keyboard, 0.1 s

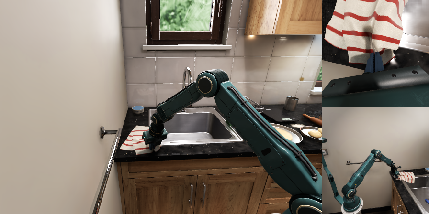R -46 528 747, -18 92 33, 89 1 46, 3. Camera 1404, 0 38 93, 100 0 0

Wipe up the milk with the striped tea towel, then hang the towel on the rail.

> r12 s1 i1 q1 x3
